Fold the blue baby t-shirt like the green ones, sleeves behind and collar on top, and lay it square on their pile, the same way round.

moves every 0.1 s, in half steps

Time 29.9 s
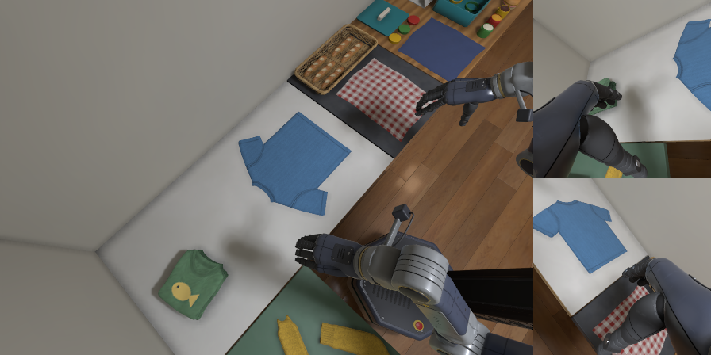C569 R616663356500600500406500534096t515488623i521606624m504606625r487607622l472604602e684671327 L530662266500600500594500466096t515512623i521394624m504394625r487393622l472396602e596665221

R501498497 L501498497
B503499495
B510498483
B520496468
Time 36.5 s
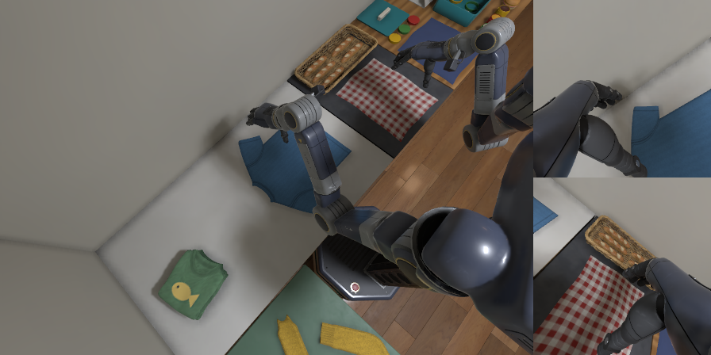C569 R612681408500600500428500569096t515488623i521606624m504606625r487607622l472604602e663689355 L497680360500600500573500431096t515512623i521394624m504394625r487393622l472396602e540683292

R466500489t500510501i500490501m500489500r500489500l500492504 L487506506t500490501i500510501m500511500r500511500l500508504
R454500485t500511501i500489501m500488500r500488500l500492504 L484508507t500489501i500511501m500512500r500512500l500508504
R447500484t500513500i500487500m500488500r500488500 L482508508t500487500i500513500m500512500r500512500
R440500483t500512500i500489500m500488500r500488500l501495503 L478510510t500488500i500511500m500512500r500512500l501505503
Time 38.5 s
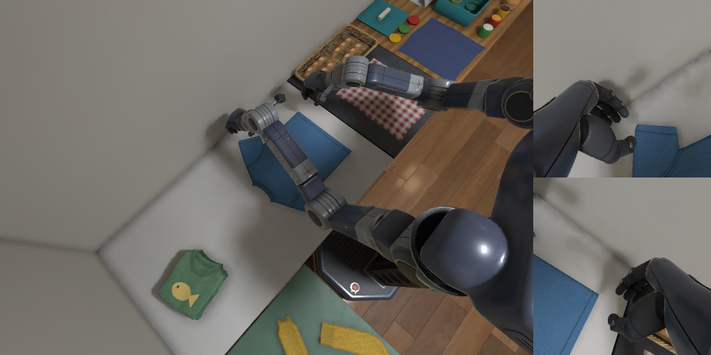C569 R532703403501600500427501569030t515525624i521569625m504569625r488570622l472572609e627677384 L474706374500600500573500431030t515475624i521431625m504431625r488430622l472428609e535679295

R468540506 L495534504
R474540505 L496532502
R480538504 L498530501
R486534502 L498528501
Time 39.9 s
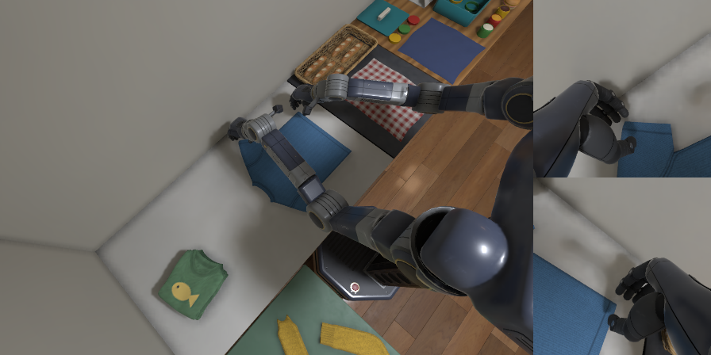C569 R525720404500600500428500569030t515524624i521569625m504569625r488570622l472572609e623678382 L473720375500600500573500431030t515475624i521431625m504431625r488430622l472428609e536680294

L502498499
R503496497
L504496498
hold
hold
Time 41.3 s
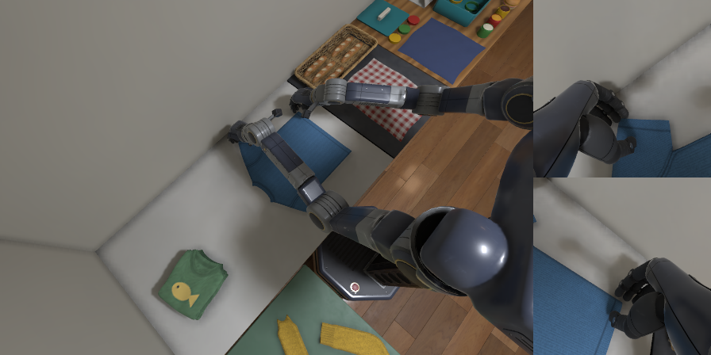C569 R525725404500600500428500569024t515528624i521566626m504567625r488568622l472570609e623679380 L472725375500600500573500431030t515475624i521431625m504431625r488430622l472428609e537680293

R498516496t500498500 L501516497
R499514498 L501514497
R502510499 L502510499
R502506499 L502506499
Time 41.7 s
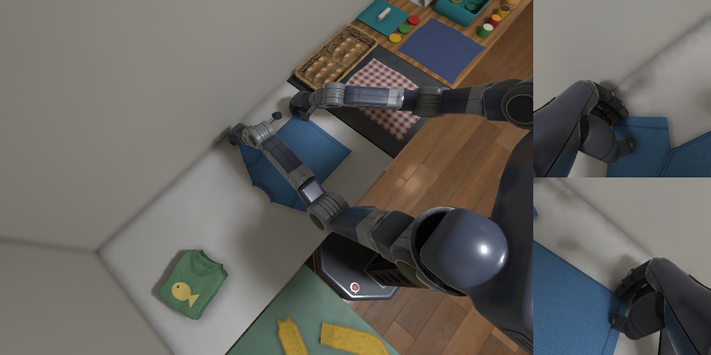C569 R524729404500600500427500569026t515527624i521567626m504567625r488568622l472570609e623679380 L472729375500600500573500431030t515475624i521431625m504431625r488430622l472428609e537681293

hold
hold
R502504499503500503500 L501504497503500503500t500500501m500500501
R504504498506500504500 L503504497506500504500t500498501i500502501m500502501r500502500l500502500
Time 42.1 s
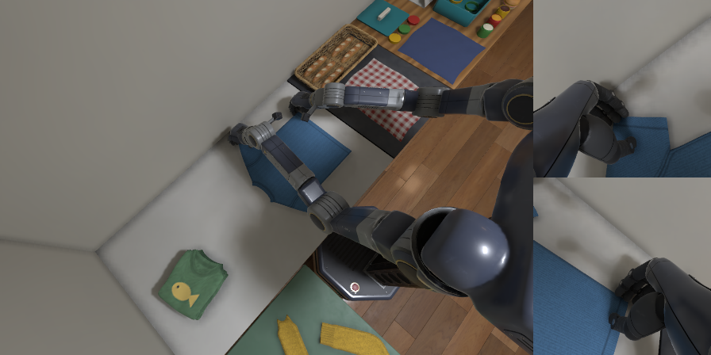C569 R524729404499600501427499569026t515526624i521567626m504567625r488568622l472570609e623680379 L472729375499600501573502431031t515476624i521431625m504431625r488430622l472428609e537681292

R504504498503500503500t501500501 L505504496503500503500t501492499i500504500m500501500r500505500l500505500
Rt500502501i500498500m500498501r500498500l501498500 L503506497t502481495i500510498m500505498r500506500l500506500
R504506498t501506499i500495499m500499500r500493500l501493500 L503506497t503473490i500515495m500508497r500506500l501506500
R505506496t501515496i500490498m500496499r500493500 L503504497t502476491i499513496m500508498
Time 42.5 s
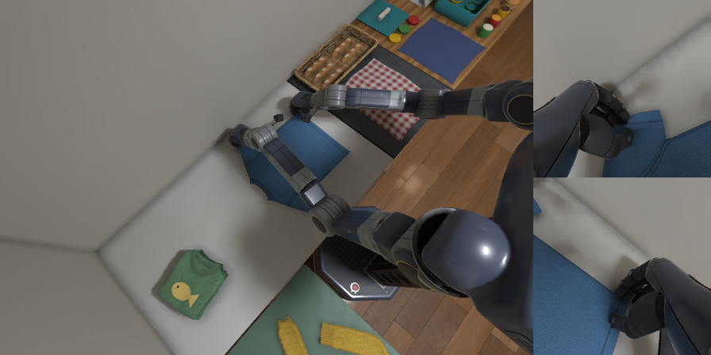C569 R524728404498600502427497569023t515528625i521565626m504566626r488566622l473568609e624680379 L472729374498600502573503431007t517460621i521440624m504436624r488436622l472434609e538682291

R505506496t502523492i499486496m500493497r500493500l500493500 L505500496m500506499r500503500l500503500
R505504496t502522492i499487496m500493498 L505500496t501486494i499510497m500504499r500503500l500503500
R506502495t502519492i499489496m500493498 L505500496i500511496m500504499r500503500l500503500
R506500495t503519491i500488495m500494498r500498500l500498500 L505498496t502486494i500513496m500504500r500503500l500503500
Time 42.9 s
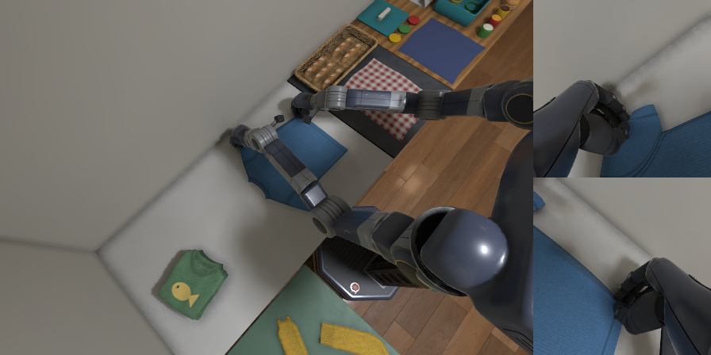C569 R525729403498600502427497569001t516543620i520557624m504560623r488559622l473561609e625681378 L473729374498600503573504431000t516454619i520440624m504441622r488440622l472438609e539683290

R505500496t503520491i500486495r500498500l500498500 L505498496t502485493i500514495m500504499r500503500l500503500
R505500496t503522489i500484494m500494498r500497500l500497500 L505500496t502482491i499516494m500505499r500503500
R505500496t503524487i499483493m501493498 L505500496t503480489i499518493m500506498r500503500l500503500
R505502496t503523488i499482493r500497500l500497500 L504500494
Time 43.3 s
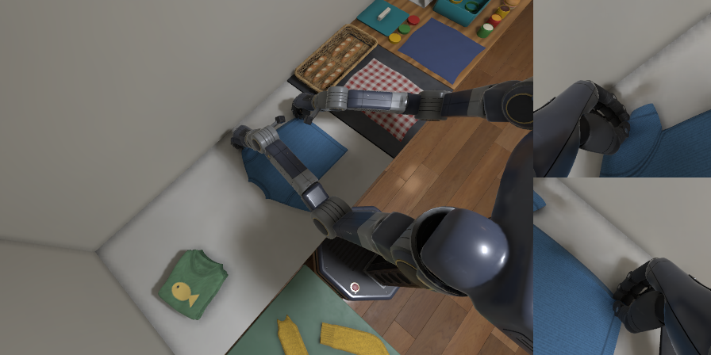C569 R526729403498600502427497569000t517544621i522558624m504558623r488556622l472558609e625681378 L473729373498600503573504431000t516453619i520440624m504444623r488443622l472441609e539683290

R505502496t502522489i498483493 L505500496t502481490
Rt502519491i498484495m500495499r500498500l500498500 Lt502482491i499517494m501504499r500501500l500501500
Rt501517492i498485495r500498500l500498500 L502500499t502484492r500501500l500501500
Rt503521490i500483493m500494498 Lt502480490i499519493m501505498
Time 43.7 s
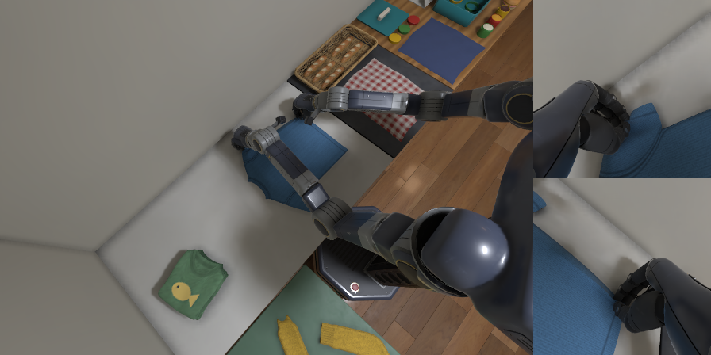C569 R526729402497600502427496569000t516543621i521557625m504556624r488553622l472555610e626682377 L474729373498600503573504431000t516454620i520440625m504445623r488445622l472443609e540684289

Rt504527485i500479491m500492497r500498500l500498500 Lt503477487i500521492m500506498r500502500l500502500
Rt504529485m500492497 Lt503476486m500507497
Rt504529484m500492497 Lt503475486i499522491
Ri504478491m501492497r500499500 Lm501507497r500501500l501501500
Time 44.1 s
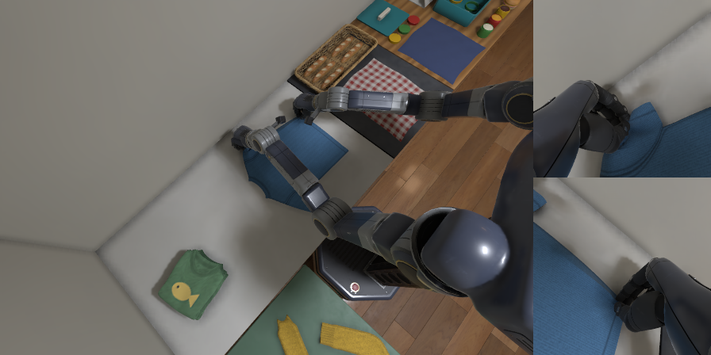C569 R526729402497600502427497569000t514544622i516558625m504555624r488552622l472554610e626682377 L474729373498600503573504431000t516452620i519441625m504446623r488447622l472445609e540683289

Ri504477490l500499500 Li498521491r500501500
Rr500499500
Rt505530483m500491496 L501502497l500501500
Ri501476490
Rr500499500 Lm500508497
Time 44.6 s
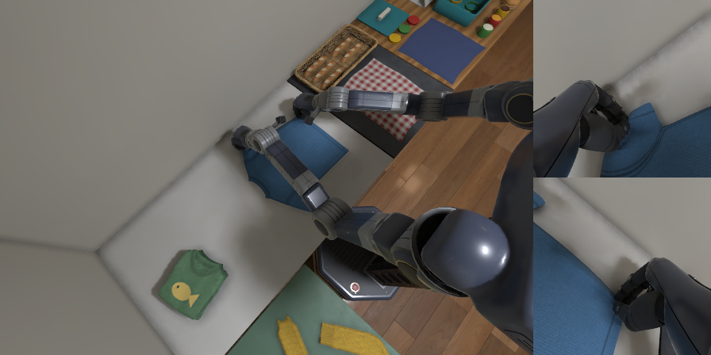C569 R526729402497600503427496569000t516544622i519558626m504554624r488551622l472553610e626682377 L474729373498600503573504431000t517451620i518441625m505445624r488448622l473446610e540684289

Rl500499500
Rt504530483r500499500
Ri499476489r500499500 Lt503476486i502522490r500501500
Rm501492497
Rl501499500
Rt503530483i498475489
Rt503531483r500499500
hold
Rt503531482m501492496l500499500
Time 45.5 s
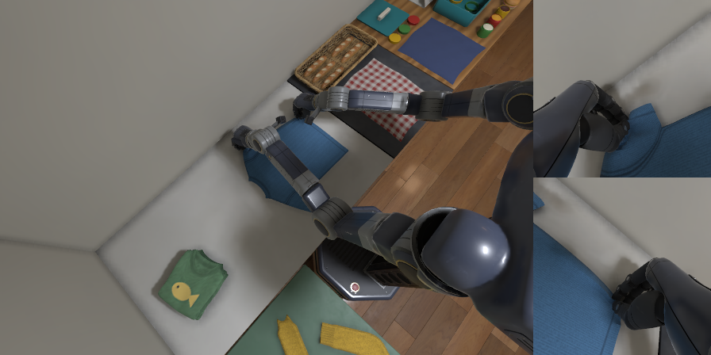C569 R526729402497600503428496569000t517545622i522557627m503552624r488549622l473551610e626682377 L474729373498600503573504431000t516451620i517441625m504446624r488449622l473446609e540684289

Rt503531482i497475488r500499500
hold
hold
hold
hold
Ri497474488
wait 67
R503504497 L501500497
R503502497501500502500 L501492497501500502500
R503498497503500503500 L503480497503500503500
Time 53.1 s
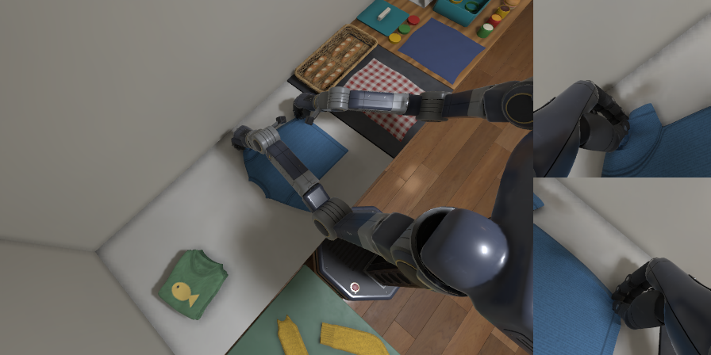C569 R526729402496600503428495569000t517545622i523557627m503552624r488548622l473550610e626682377 L474728372497600503573504431000t516451620i517441625m504446624r488449622l473446610e540684289

R502494495503500503500e503498503 L505470496504500505500
R503490497503500503500 L506464495504500505500
R505486498504500505500 L508462492504500505500
R506486495505500506500 L510462489504500505500
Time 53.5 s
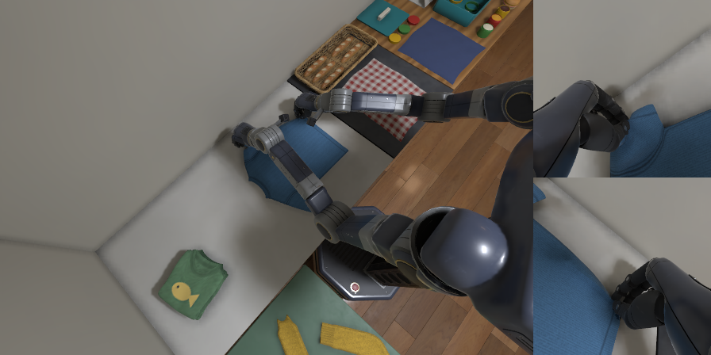C569 R527727402493600506428491569000t517545622i523557627m503552624r488548622l473550610e628682377 L475720371493600506572509432000t516451620i517441625m504446624r488449622l473446610e542685287

R504486494507500506500 L515460485504500505500
R506488493507500506500 L519460483507500506500
R508488492505500506500 L520460480507500506500
R509488490505498506500 L522464475505500506500
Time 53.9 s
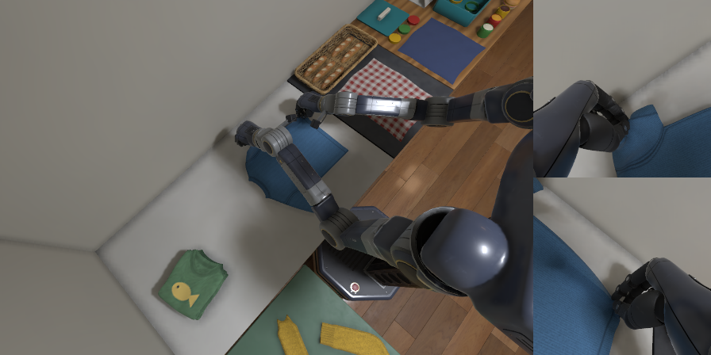C569 R528724401489599511428485568000t517545622i523557627m503552624r488548622l473550610e631685374 L479712368489599511572516432000t517451620i517441625m504446624r488449622l473446609e545688283

R509490491507500506500 L527468473505500506500
R509490491507500506500 L529470472507500506500
R511490491505500506500 L530476469507500506500
R510494489505500506500 L529482467505500506500
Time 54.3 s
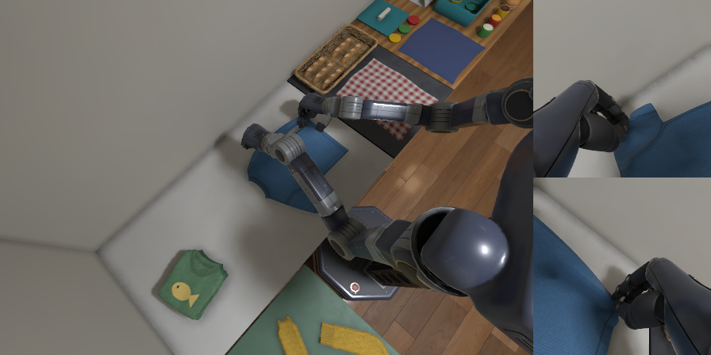C569 R529722399484598515429478567000t517545622i523557627m503552624r488548622l473550610e635687370 L485706361484597516571522433000t517451620i517441625m504446624r488449622l473446609e551691277

R510494489507500506500 L530486469505500506500
R509496490507500506500 L529490472504500505500l500501500
R509498491504500505500 L526494475504500505500
R508498492504500505500 L523498477504500505500
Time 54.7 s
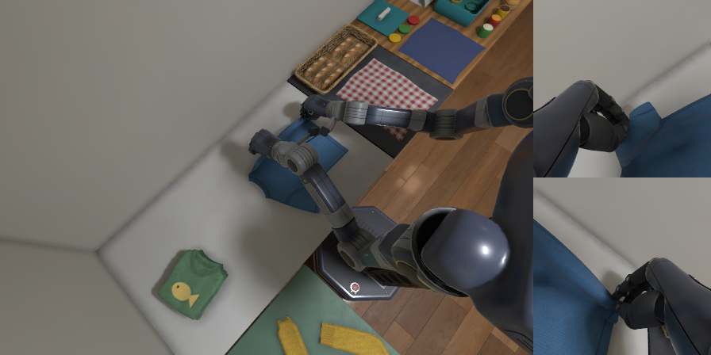C569 R531721397480596519430473566000t517545622i523557627m503552624r488548622l473550610e638689365 L491704356480596519570528434000t517451620i517441625m504446624r488449622l472447610e558694270

R508498492504500505500 L521500478503500503500
R506498493 L518500481503500503500
R505500496501500502500 L511500491
hold
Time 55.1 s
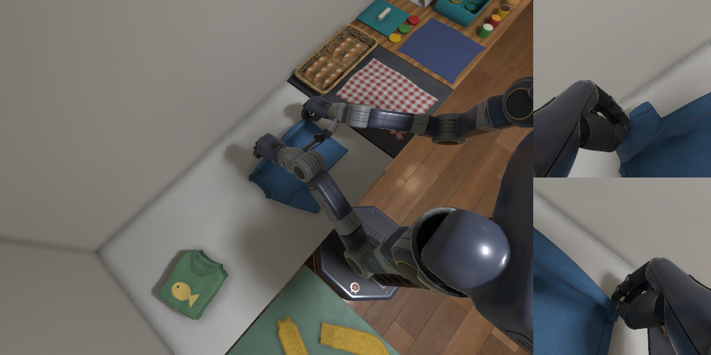C569 R532721396478595521431470565000t517545622i523557627m503552624r488548622l473550610e640691362 L494704353478595521569531435000t517451620i517441625m504446624r488449622l472447609e563694265

Li503523491
hold
hold
L501498497m501508496r500501500
L500498496t504475485
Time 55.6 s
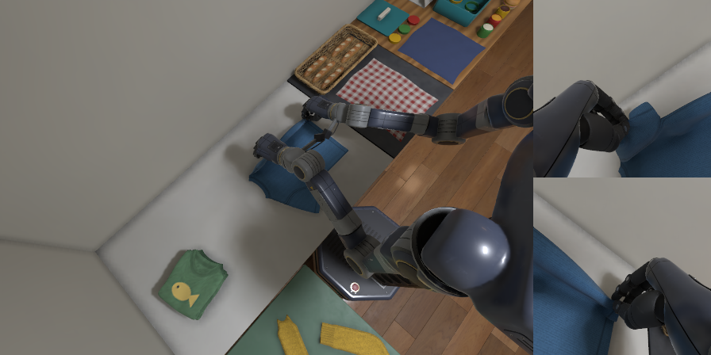C569 R532721396478595521431470565000t517545622i523557627m503552624r488548622l473550610e640691361 L493704353478595521569530435000t516451620i516442625m504447624r488449622l472447609e562694265

L500500496
hold
hold
Li503523490
hold
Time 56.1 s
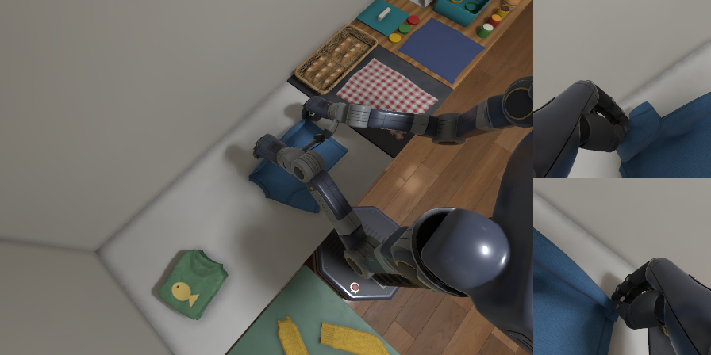C569 R532721396478595520431470565000t517545622i523557627m503552624r488548622l473550610e640691361 L493704353478595521570530435000t517451620i518442626m504447624r488450622l472447609e563694265

R501498497 L505500496l500501500
R505498496503500503500 L512502488501500502500r500501500
R508500492504500505500 L520504480504500505500m500503499
R509500491504500505500 L524506476504500505500t500476486
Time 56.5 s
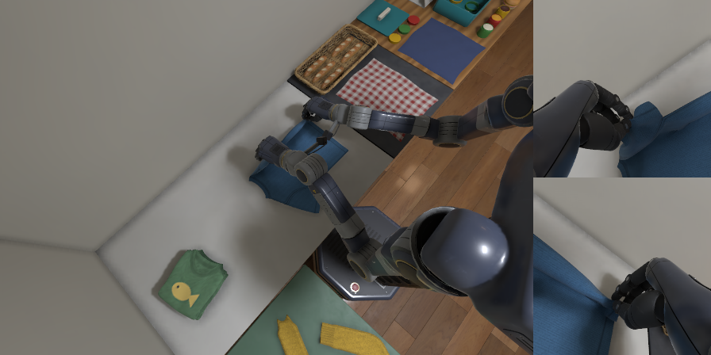C569 R532721396477595522431468565000t517545622i523557627m503552624r488548622l473550610e641691359 L495705351477595522569532435000t520450620i525442626m505452621r488450622l472448610e566695262

R509502491504500505500 L525512473504500505500
R509504491506500504500e511506475 L525518473505500506500
R509506491507500506500e511506471 L525522473505500506500i494524489l500501500
R509506491506500508500e510508458 L526526475507500506500t501476485r500501500
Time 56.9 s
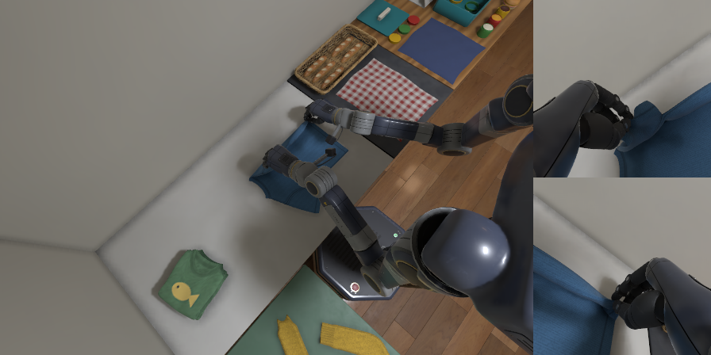C569 R534722394473593526432463564000t517545622i523556627m503552624r488548622l473550610e643693352 L501709345473593525568537436000t520449620i525441626m504453622r488450622l472448610e574694253

R508508492505500506500e507508451 L524530476507500506500
R508508492507500506500e503506448 L521534478507500506500i495525489
R508510492507500506500 L518538481505500506500
R506510493505500506500 L515538485505500506500
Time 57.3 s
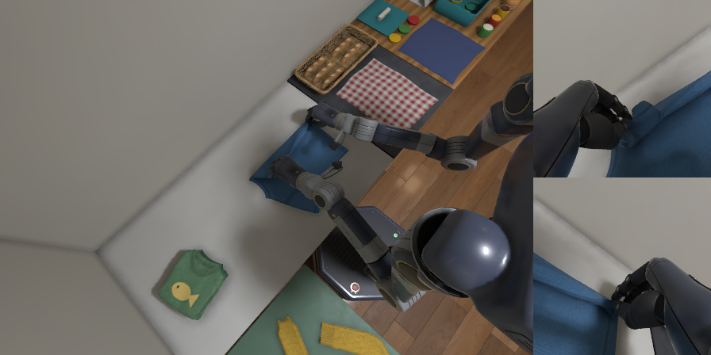C569 R535724393468590530434457562000t517545622i523556627m503552624r488548622l473550610e645694340 L505716341468590530566543438000t518449620i522441627m504453622r488451622l472449609e582691244

R505508496505500506500 L512536488507500506500
R504508498505500506500 L509534491504500505500
R504508498504500505500 L506530493504500505500
R504506498504500505500 L503526497504500505500
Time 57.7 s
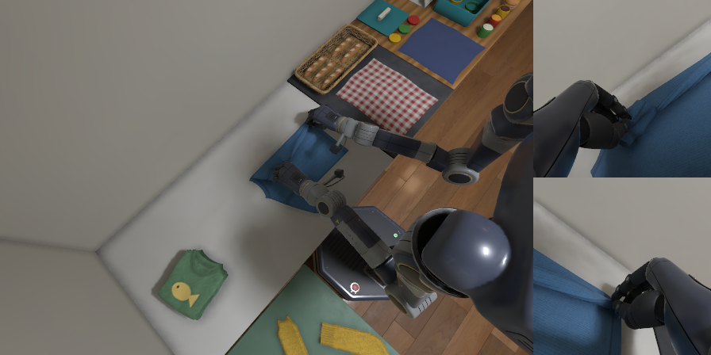C569 R535726393465588533436452560000t517545622i523556627m503552624r488548622l473550610e643694331 L507724339465587533564549440000t518448620i522441627m504452622r488451622l472449609e586690242

R503504497 L504518498
L504508498
hold
hold
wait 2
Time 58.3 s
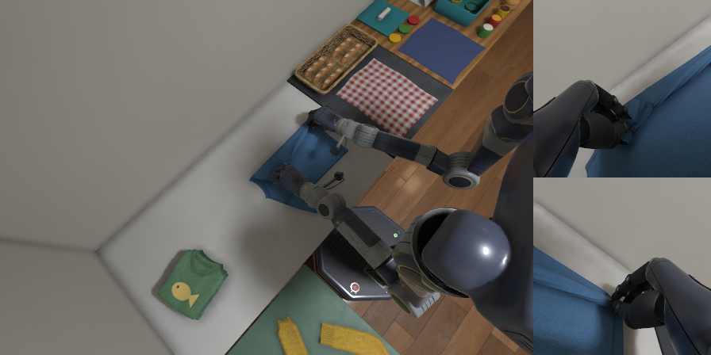C569 R536727392463587534437450559000t517545622i523556627m503552624r488548622l473550610e643694328 L507726339464587534563550440000t518448620i521440627m504452622r488451622l472449609e588689242

hold
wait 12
R500498500 L497490503
R501496502 L492478508
R501494502 L490470511
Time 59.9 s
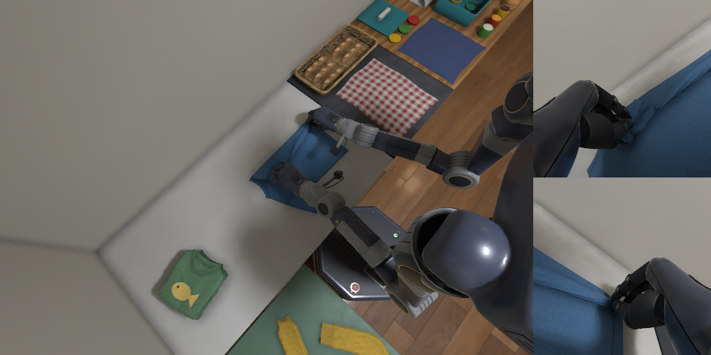C569 R535726392464587534437450559000t517545622i523556627m503552624r488548622l473550610e643694329 L506724340464587534563550440000t518448620i521440627m504452622r488451622l472449609e586690243

R498494501 L488468512
R498492501 L485468515
R499492503 L480466520
R499492503 L477468523
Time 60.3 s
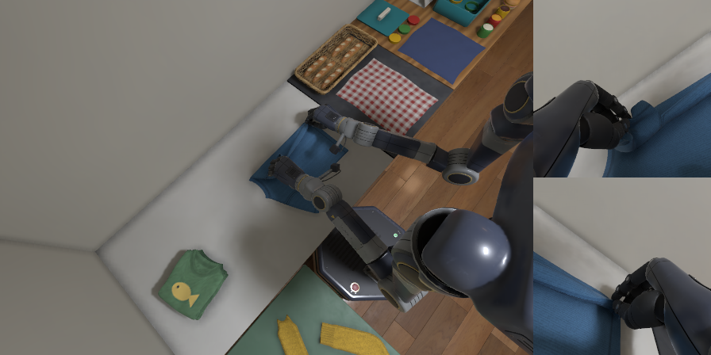C569 R535725393464587534437450559000t517545622i523556627m503552624r488548622l473550610e643694332 L502717343464587534563549440000t518448620i521440627m504452622r488451622l472449609e581692246

R499492503 L475472527
R497494503 L469476529499500498500
R497494503 L468480532497500497500
R497494503 L470486531497500497500
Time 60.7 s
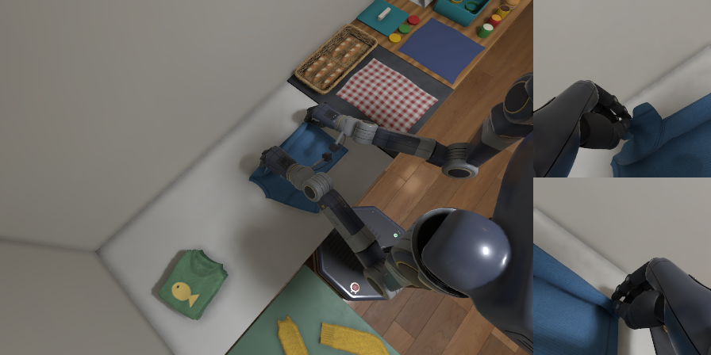C569 R534724394464587534437450559000t517545622i523556627m503552624r488548622l473550610e644695337 L496712350465588533564548440000t518448620i521440627m504452622r488451622l472449609e573694253

R496494502e505498541 L473492527497500497500
R496496502e504498540 L476496524497500497500
R498496505 L477498523498500496500
L480498520499500498500
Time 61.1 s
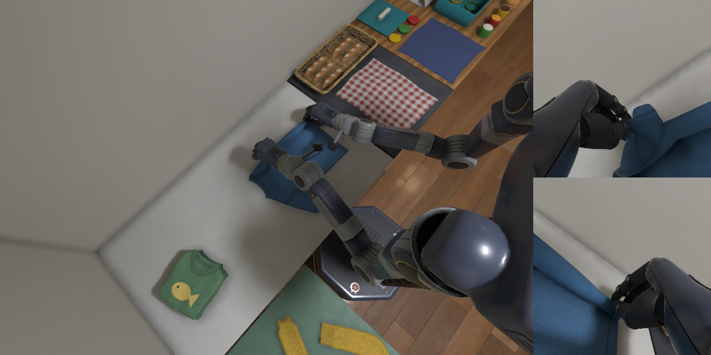C569 R533723395463587534437450559000t517545622i523556627m503552624r488548622l473550610e645694344 L490711356468589531565545439000t518448620i521440627m504452622r488451622l472449609e566695261

R501498502 L486498513
R502498499503500501500 L498498501
L508498492503500503500
R505500496502500504500 L514500487504500505500
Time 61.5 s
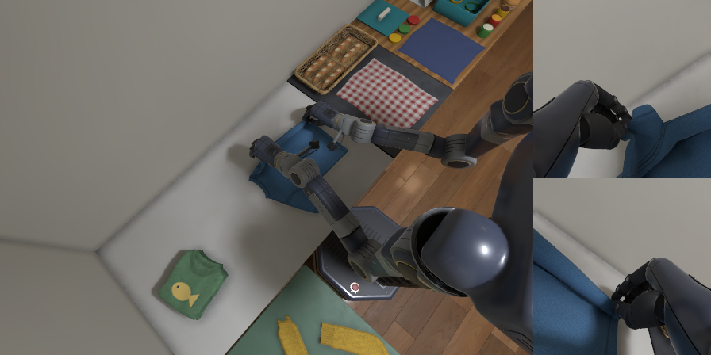C569 R532723395463586535437449559000t517545622i523556627m503552624r488548622l473550610e645694344 L488711357467589531565545439000t518448620i521440627m504452622r488451622l472449609e565695262

R506502495503500503500 L517502484504500505500
R506502495503500503500 L518502481505500506500
R506500495504500505500 L518504481507500506500
R506500495504500505500 L521508482507500506500
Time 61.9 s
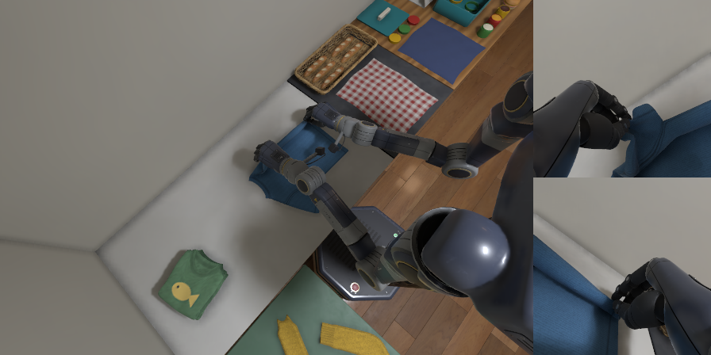C569 R533723395461584537439446558000t517545622i523556627m503552624r488548622l473550610e644695334 L492712354464586535563550441000t518448620i521440627m504452622r488451622l472449609e571695256

R506502493504500505500 L520512480508500508500
R507504497505502506500 L520516480508500508500
R507504497505502506500 L521522482505500506500
R506504495507500506500e481490452 L517524484505500506500
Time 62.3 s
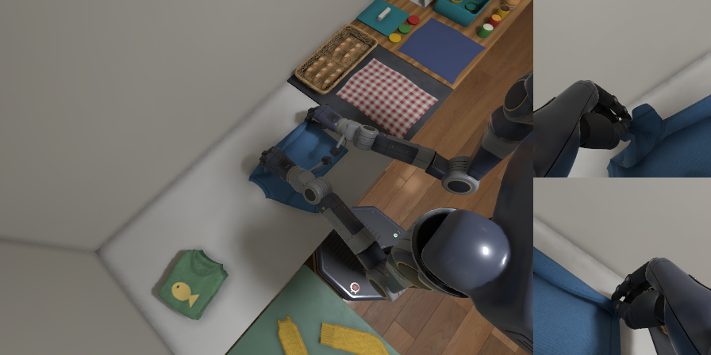C569 R534724394458581540441442556000t517545622i523556627m503552624r488548622l473550610e641693322 L496715350459583539560556443000t518448620i521440627m504452622r488451622l472449609e577693250

R505504496e476488451 L513524485507500506500
R504504498504500505500e476488460 L510524489507500506500
R505504496504500505500e483490472 L509524491505500506500
R504508494e502498495 L509522491504498505500
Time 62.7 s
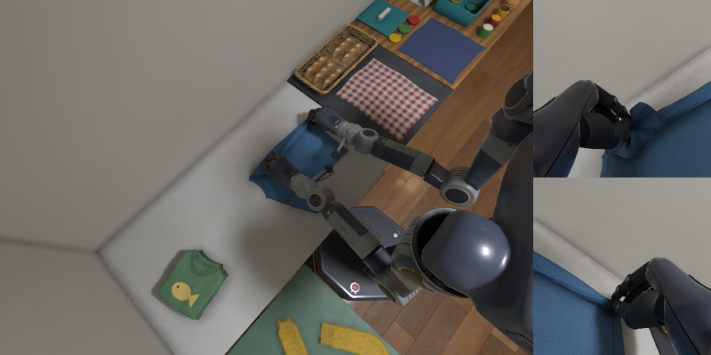C569 R535725393455578543443438554000t517545622i523556627m503552624r488548622l473550610e636691313 L498721347455579542557562446000t518448620i521440627m504452622r488451622l472449609e582692249

R503504497503500503500e516506517 L508522494503500503500
R504502500503500503500 L505516498503500503500e519498513
R504502498502500504500 L505512498502500504500e513498510
R502500499 L504508498e508500508
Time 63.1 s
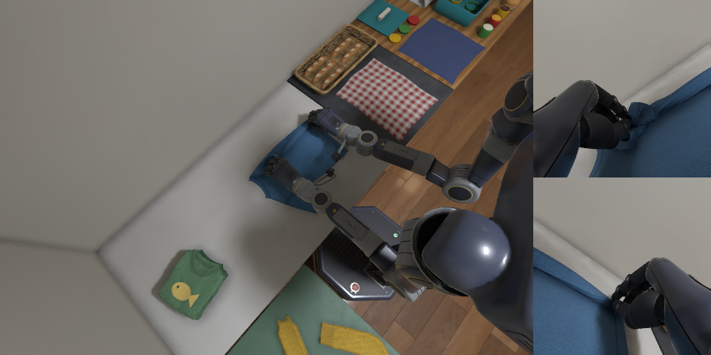C569 R535726393453577544444436553000t517546622i523556627m503552624r488548622l473550610e640692317 L499725347453577544556564447000t518448620i521440627m504452622r488451622l472449609e587691251

L502504499e502500504
hold
hold
hold
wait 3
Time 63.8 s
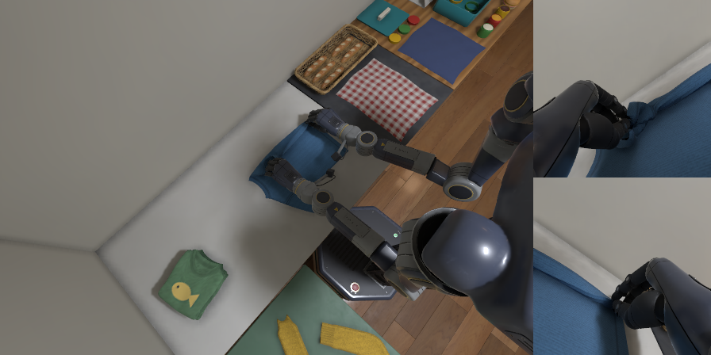C569 R535726393453577544444436553000t517546622i523556627m503552624r488548622l473550610e640692318 L499726347453577544556564447000t518448620i521440627m504452622r488451622l472449609e587691252

L501498502
hold
L502498499
hold
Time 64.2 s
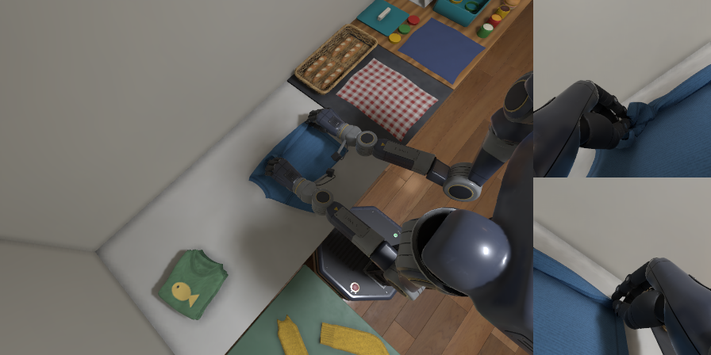C569 R535726393453577544444436553000t517546622i523556627m503552624r488548622l473550610e640692318 L499725347453577544556564448000t518448620i521440627m504452622r488451622l472449609e587691252

hold
hold
Le489502490
Le482504484
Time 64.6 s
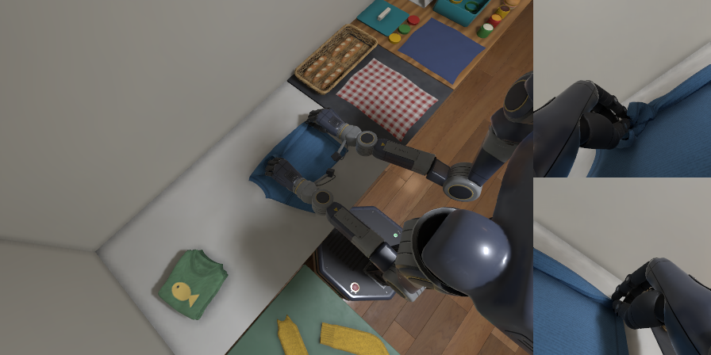C569 R535726393453577544444436553000t517546622i523556627m503552624r488548622l473550610e640692318 L499725347453577544556564447000t518448620i521440627m504452622r488451622l472449609e586692251

Le483502486
hold
Le486502489
hold
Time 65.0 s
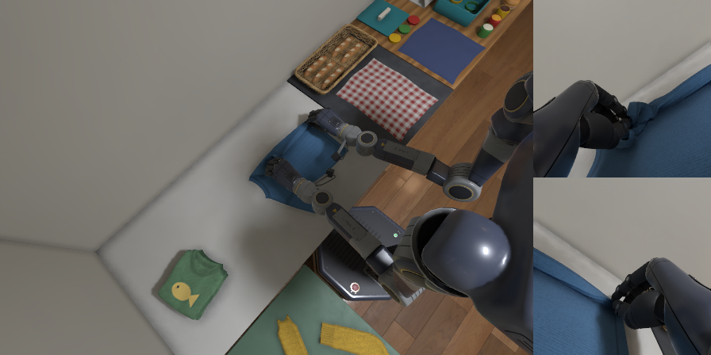C569 R535726393453577544444436553000t517546622i523556627m503552624r488548622l473550610e640692318 L499725347453577544556564447000t518448620i521440627m504452622r488451622l472449609e583692248

Re508502512 Le490500491
Re514504522
Re515506524
Re515504524
